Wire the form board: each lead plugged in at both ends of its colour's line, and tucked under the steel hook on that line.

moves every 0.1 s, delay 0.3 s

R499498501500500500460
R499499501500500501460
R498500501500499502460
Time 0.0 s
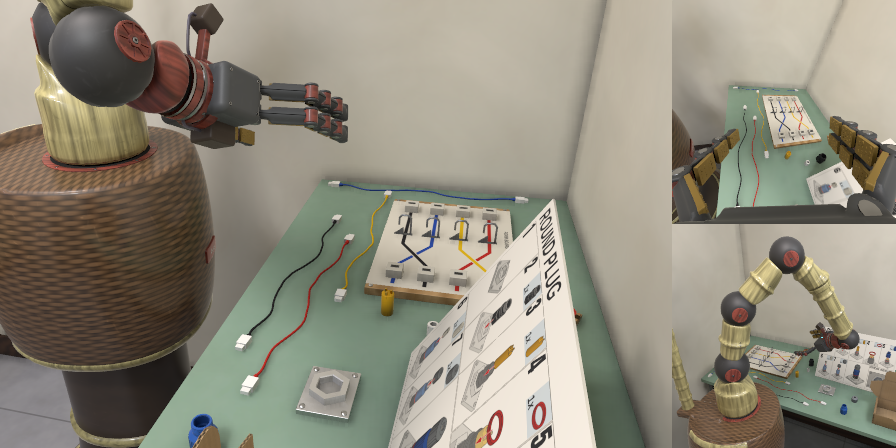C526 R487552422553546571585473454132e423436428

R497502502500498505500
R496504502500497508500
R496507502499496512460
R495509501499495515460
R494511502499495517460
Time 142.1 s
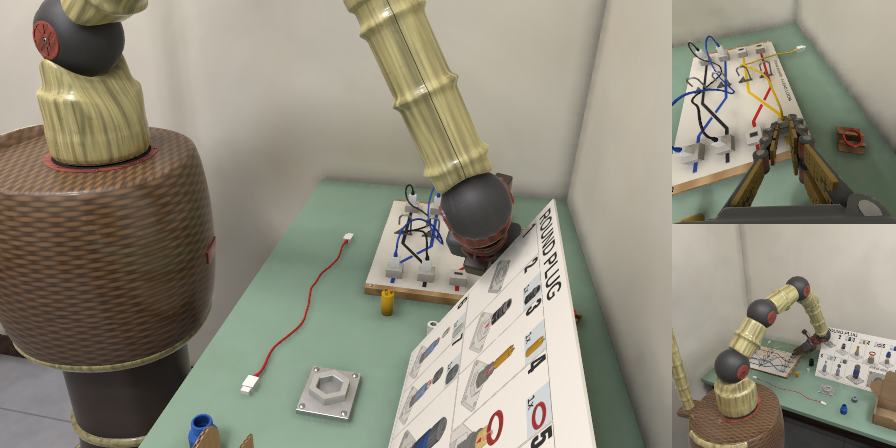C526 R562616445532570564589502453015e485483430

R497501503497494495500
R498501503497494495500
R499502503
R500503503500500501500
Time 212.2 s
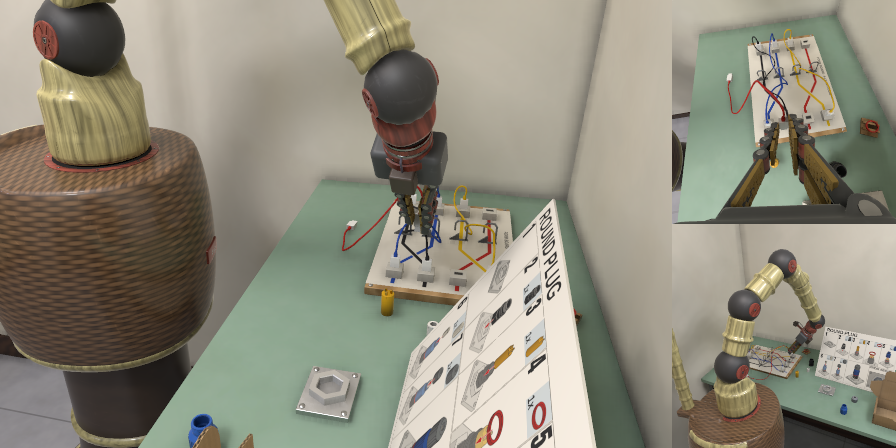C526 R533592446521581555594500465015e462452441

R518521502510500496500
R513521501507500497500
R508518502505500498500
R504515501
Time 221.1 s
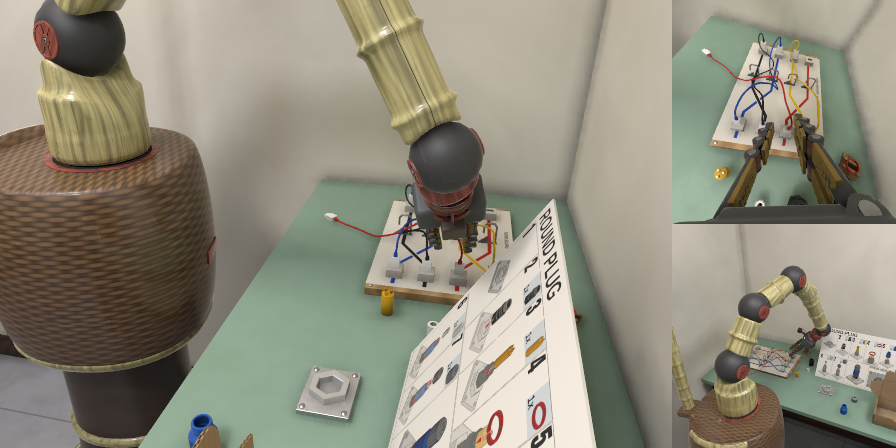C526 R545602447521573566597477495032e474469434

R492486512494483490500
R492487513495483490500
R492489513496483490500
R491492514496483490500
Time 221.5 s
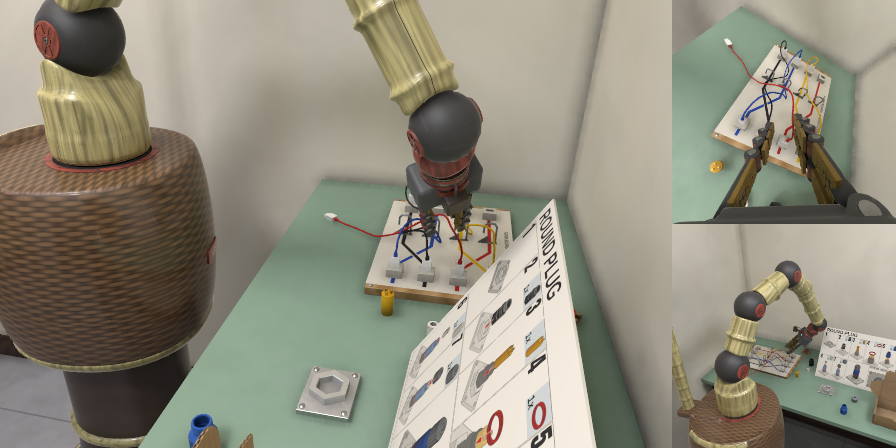C526 R542596452517575564591464519032e471463438

R491495515496483490500
R490497516496483491500
R489498516496483491500
R489499517496483491500
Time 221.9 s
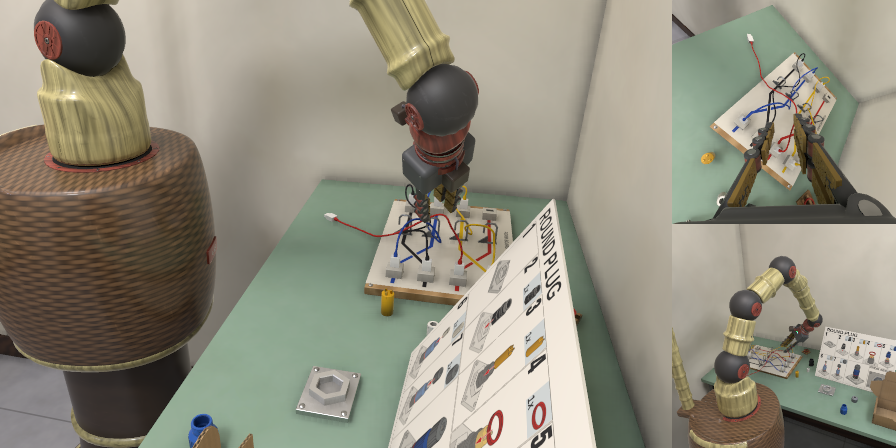C526 R539592457513577562578453542032e469459443

R489500517497483490500
R489501516497483490500
R489500516497483491500
R489500516497482491500
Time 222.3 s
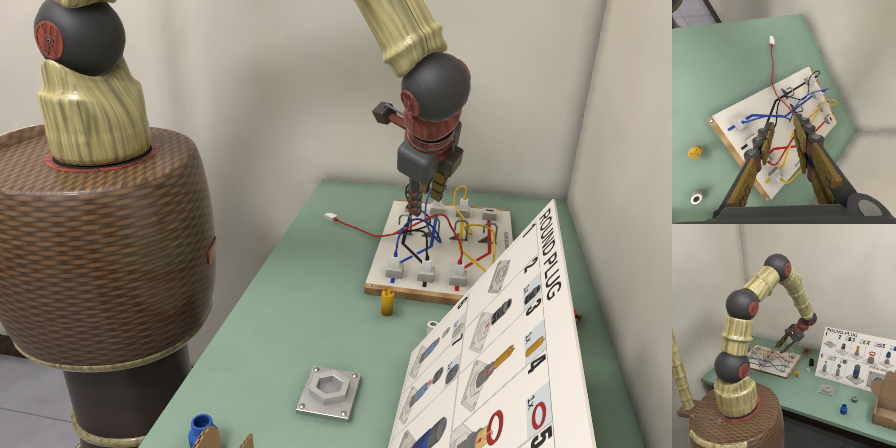C526 R535592463508579560558447562032e467457448

R489500517497482491500
R490500516498482491500
R490500516498483492500
R489500516498482492500
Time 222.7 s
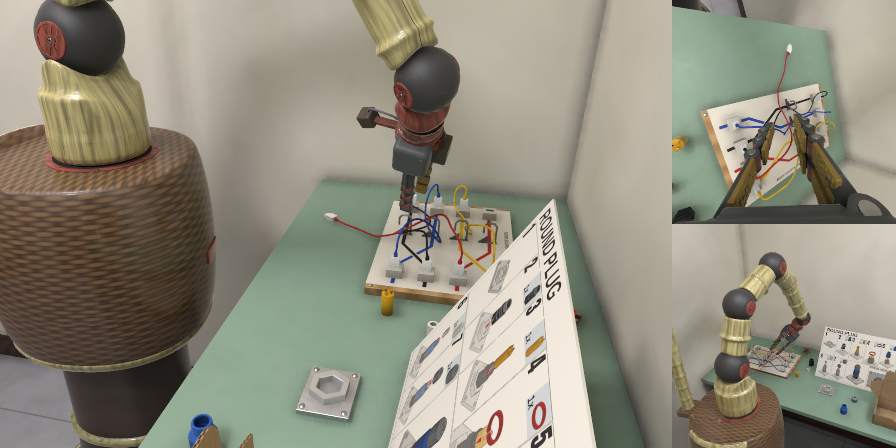C526 R530593471504581558530444577032e465455453

R489500516498482491500
R489499516499482491500
R489499516499482492500
R489500516499482492500
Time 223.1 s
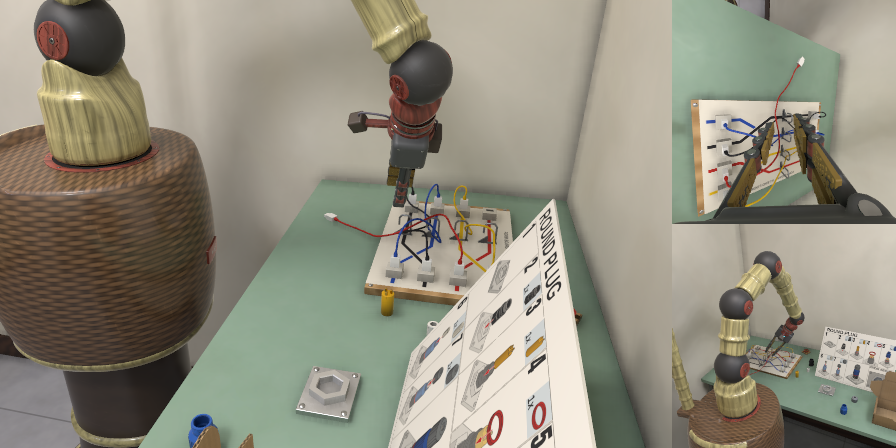C526 R527594477500583556506444583032e465454457

R490500516499482492500
R490500516499482492500
R489500516499482492500
R488500515500482492500
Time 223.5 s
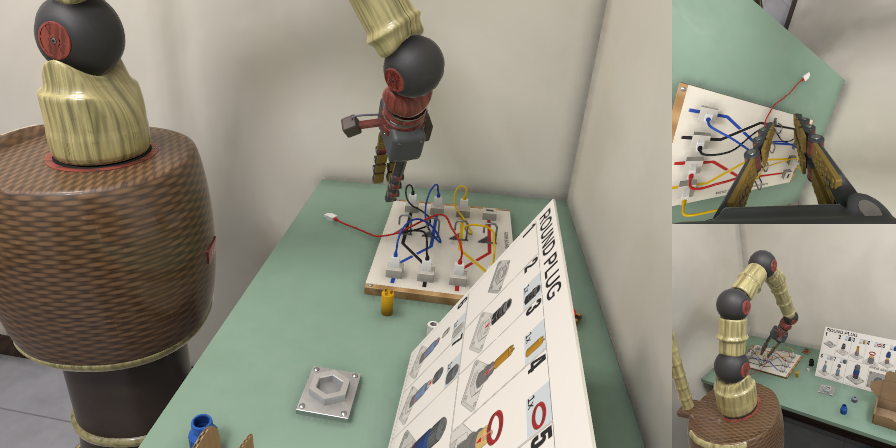C526 R523594483496584554478447582032e463453461

R489499515500482492500
R489500515500481493500
R489501516501481493500
R490500516501481493500
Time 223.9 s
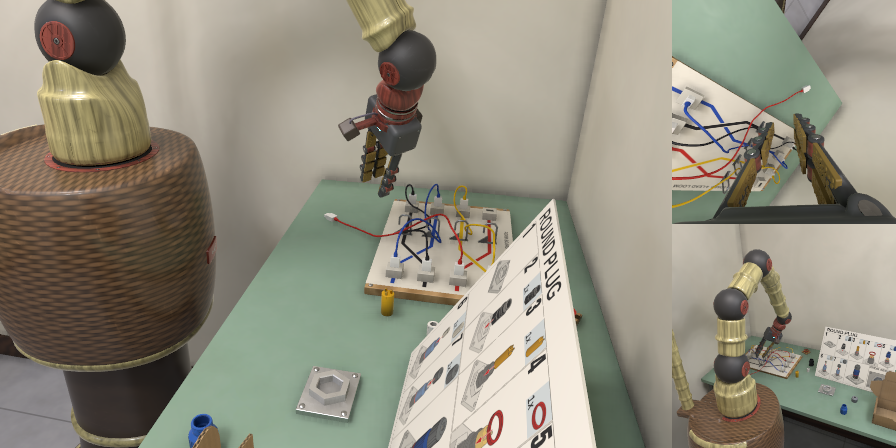C526 R519595490492586551452452573032e462452465

R490500515501482493500
R489499515501482493500
R489500515501482493500
R490501514502481493500
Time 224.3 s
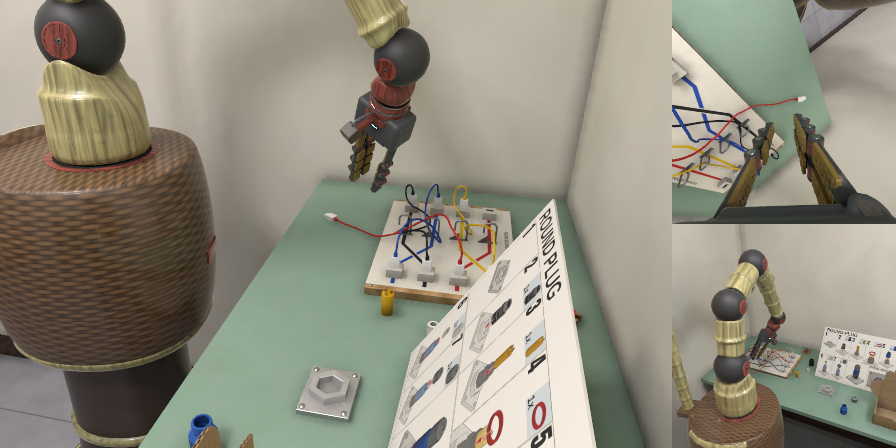C526 R515596497487586549429458557032e461452470

R491502513502481494500
R491504512502481494500
R491506511502481494500
R491507510503482494500
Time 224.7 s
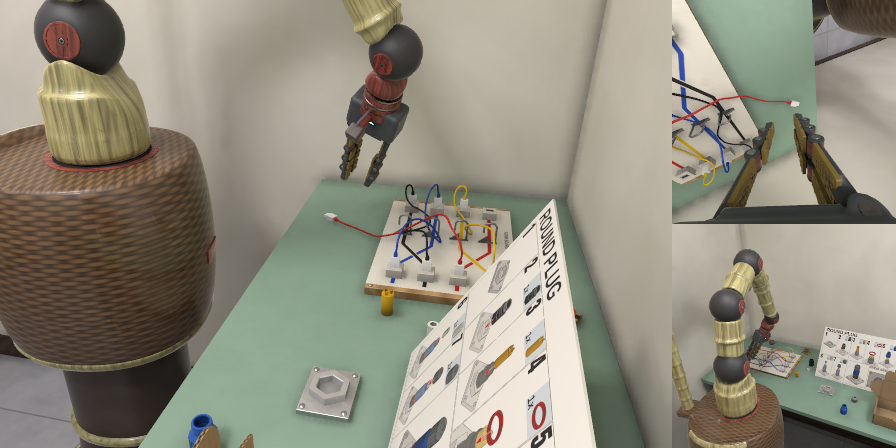C526 R511596503484587546413465535032e460452474

R493508509503482494500
R493509509503481494500
R493509509503481494500
R493509509503481494500
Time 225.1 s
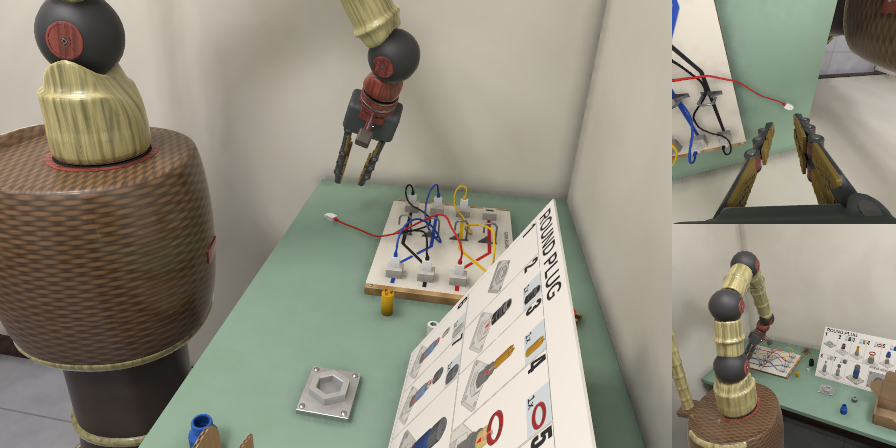C526 R507599508479588543404472510032e461454477

R493509509503481494500
R492509509503481494500
R492509508504482495500
R493509508504482495500
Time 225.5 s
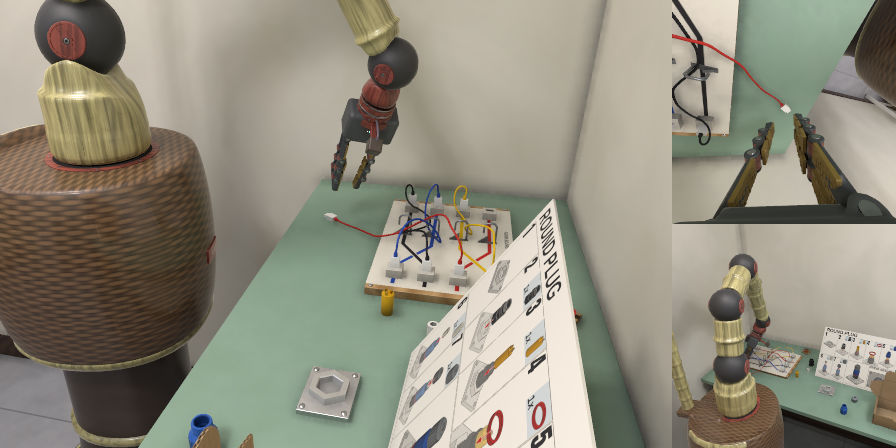C526 R505603512475588540404480482032e463457480

R494510507504483496500
R495511507503485496500
R495511505502489497500
R497509503502493497500
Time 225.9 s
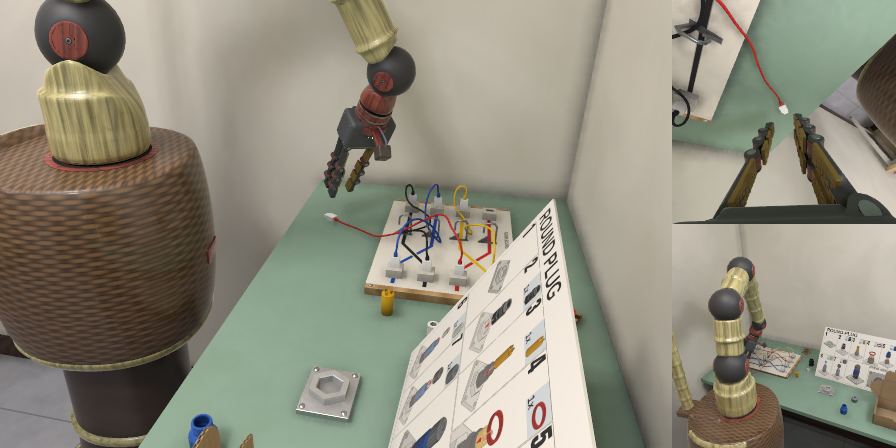C526 R502608516471588537411489457032e465460484

R498507501501496498500
R498505500
hold
hold
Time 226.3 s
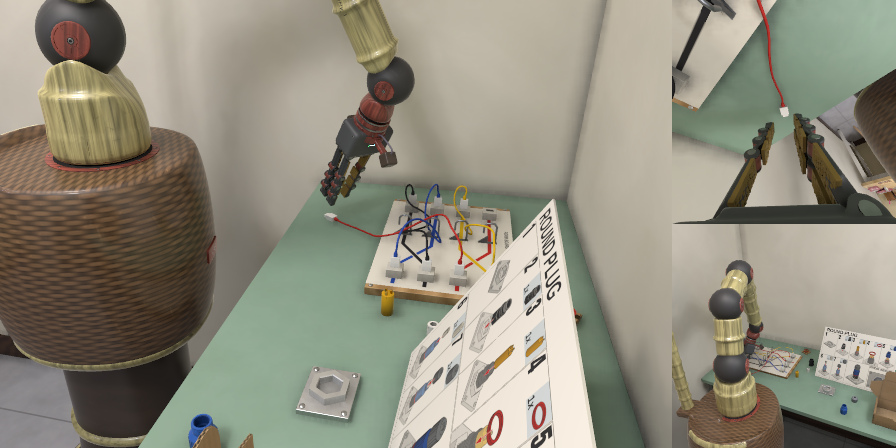C526 R501613519468588535419494442032e467464486

hold
hold
hold
hold
hold
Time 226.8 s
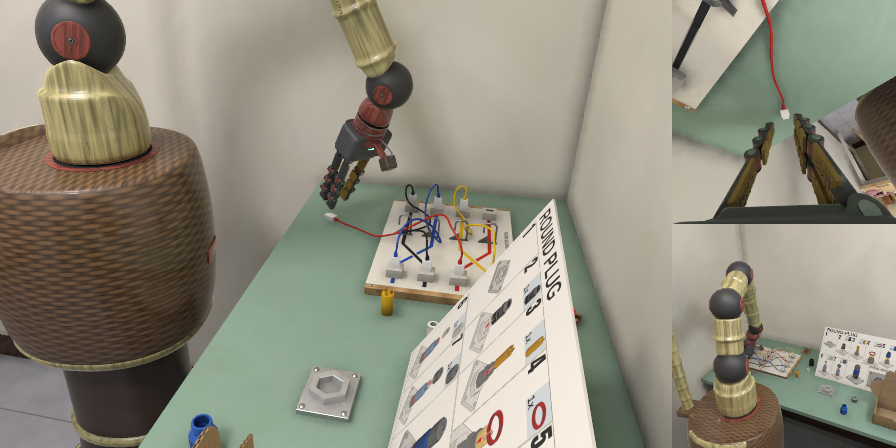C526 R501615519469588535420495441032e467465487

R499499498
hold
hold
R499498499
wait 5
R499501500502497501500
R498505500503495502500
R498511501503493503500
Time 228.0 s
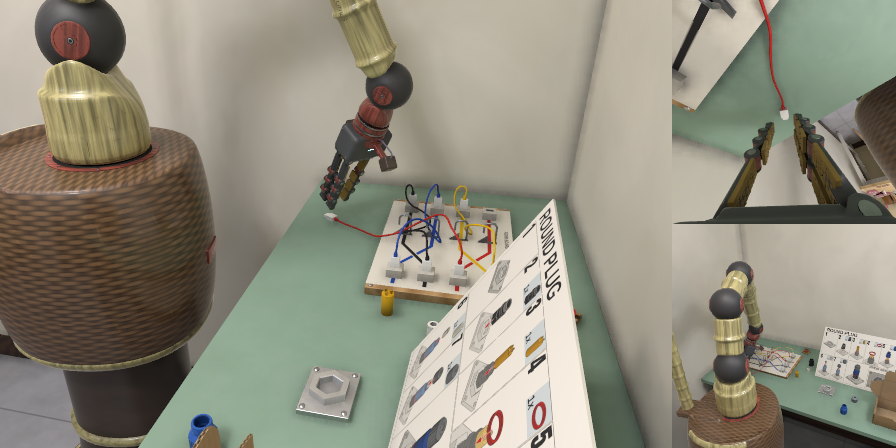C526 R501615519469588535420495441032e468465486

R497514502503492503500
R497515502503493502500
R496514501502496501500
R497510500
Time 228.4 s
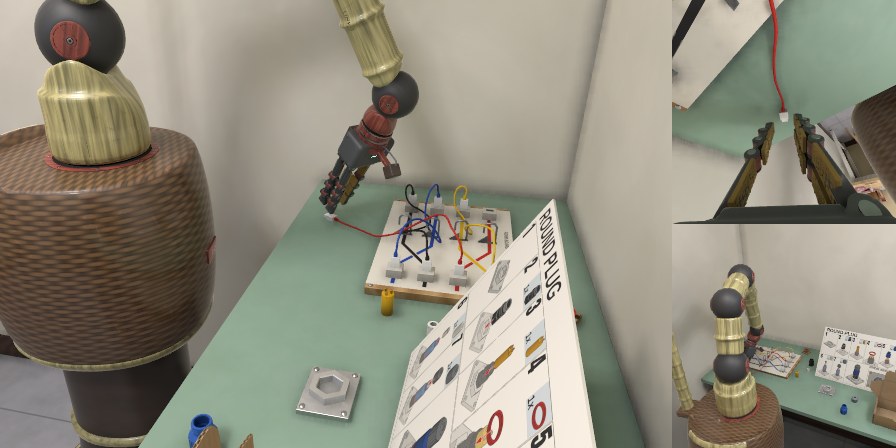C526 R500618519463586535425494434032e471468487

R498505499
R499501499
hold
hold
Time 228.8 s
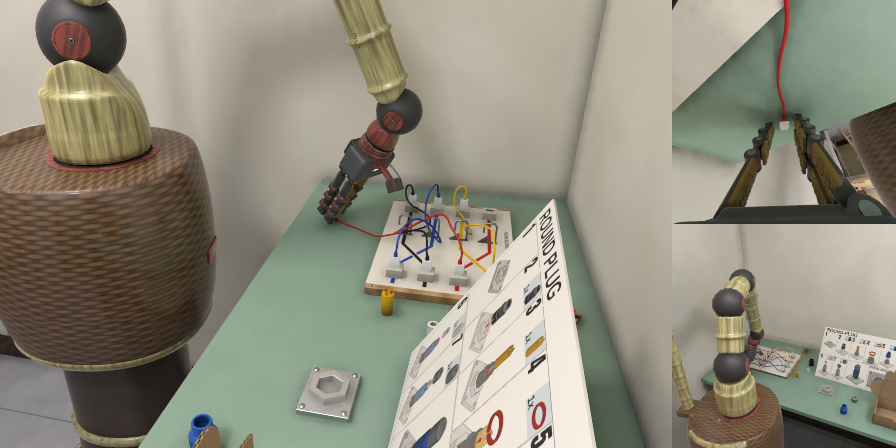C526 R499624520460585535428495430032e475474488

R499502499
R499505499
hold
hold
hold
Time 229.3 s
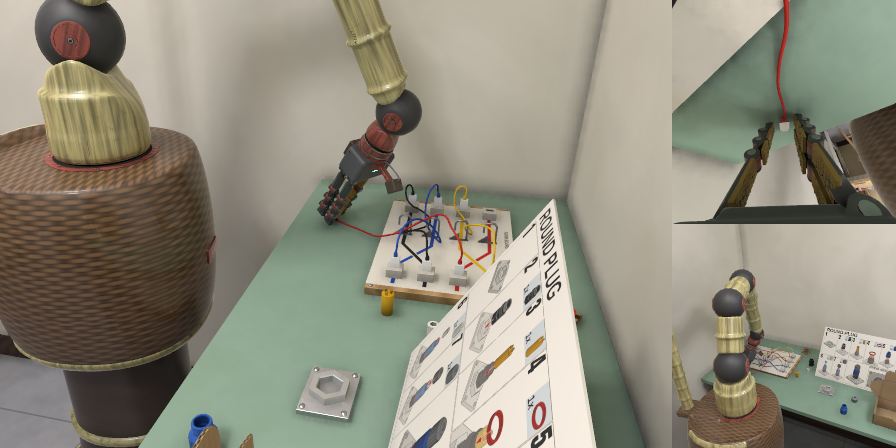C526 R499624520460585535428495431032e476475488

R499502500501500499468
R499500499
R499499499
hold
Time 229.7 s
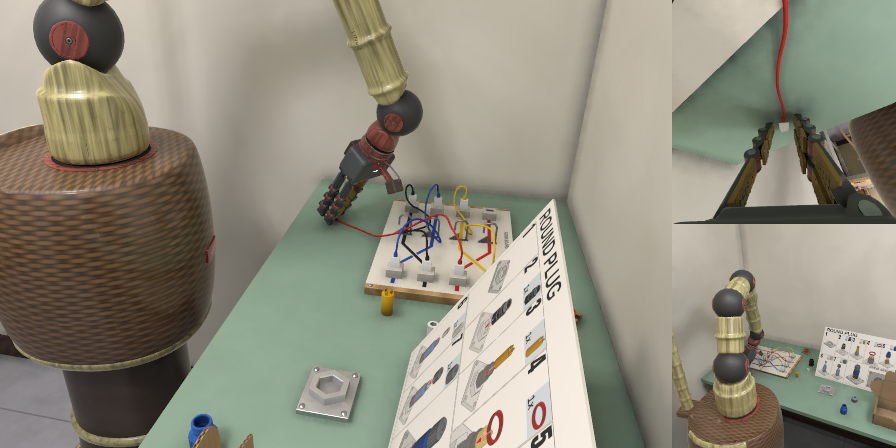C526 R499624520459584535428494431032e476475488

hold
hold
hold
hold
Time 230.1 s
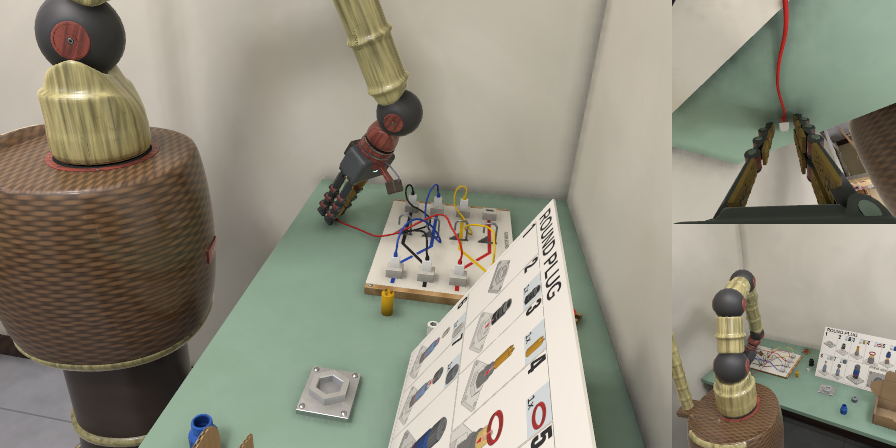C526 R499624520459584535428494431029e476475487

hold
hold
R499497499
R500495499500501499500
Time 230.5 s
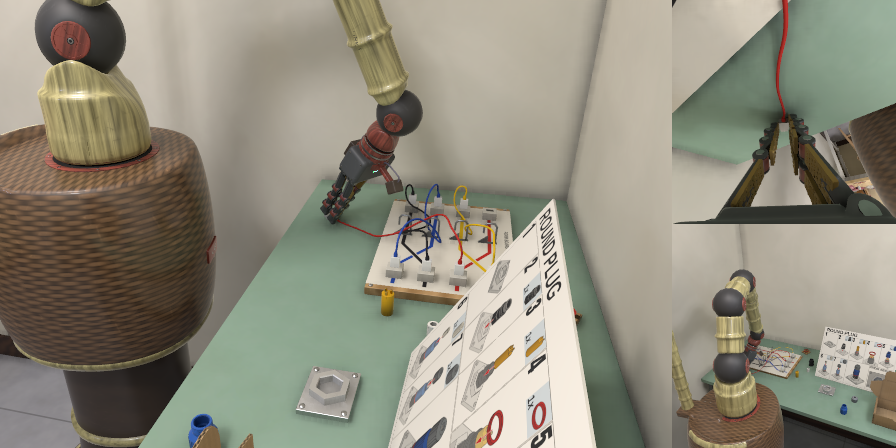C526 R499624520459584535428494431015e476475488

R501491498499503499500
R501489497499505499500
R501486496498507499500
R501485496497510498500
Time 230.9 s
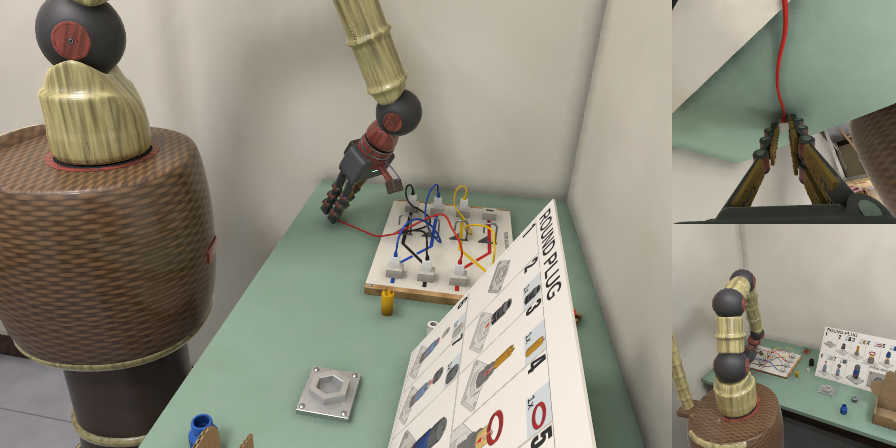C526 R500624520460585535428495431015e475474487

R503484497496513497500
R503485497495515497500
R504485497494517497500
R505484497494518497500
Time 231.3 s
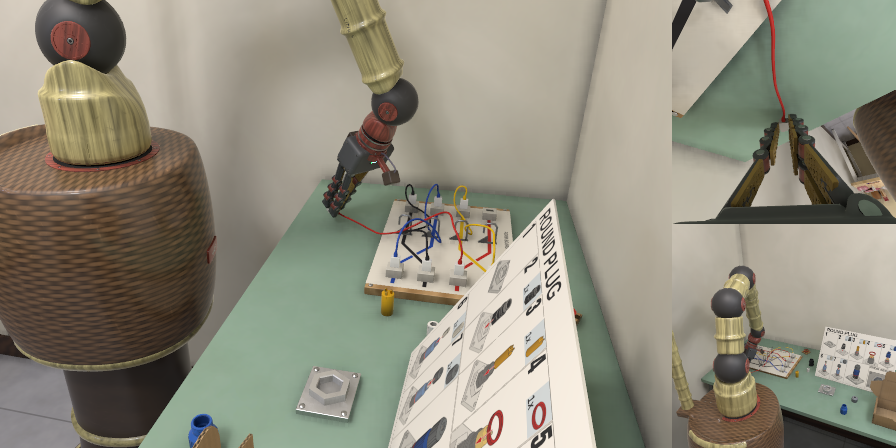C526 R501619519466586537421495439015e471469486

R506483498494519497500
R507482499493519497500
R507481499493518498500
R508481499493518499500
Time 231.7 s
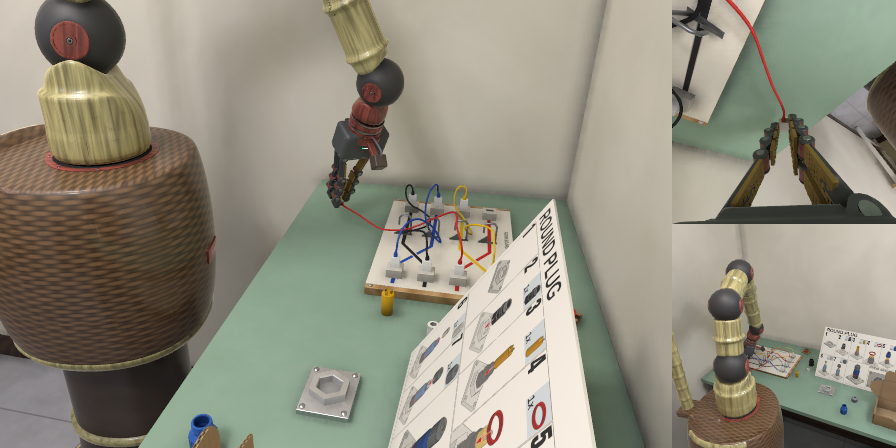C526 R502613518478591536409494459015e463461485

R508481499493519499500
R509481499493519499500
R507480499493518500500
R507480499493518500500
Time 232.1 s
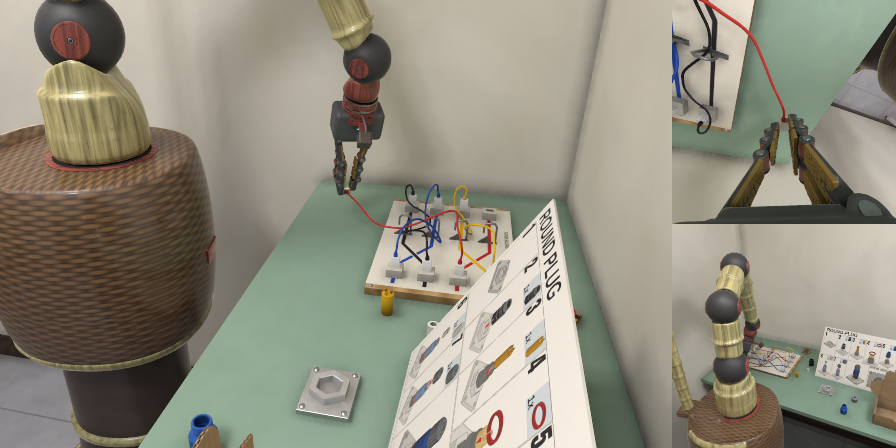C526 R505606518490594532401495485015e456453486

R508480499493518501500
R508481499493519501500
R508481499493519502500
R508481499493519502500
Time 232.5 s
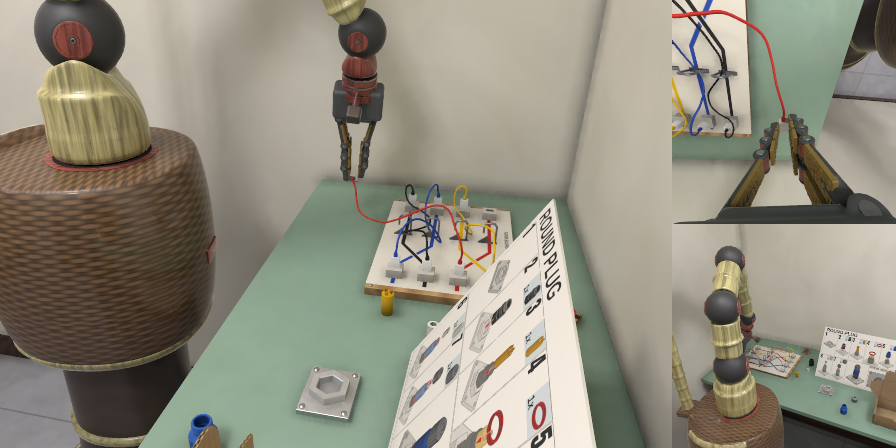C526 R509599517498597523401495512015e451447488

R508481498493519502500
R509482498493519502500
R510483498494519503500
R512485498494519504500
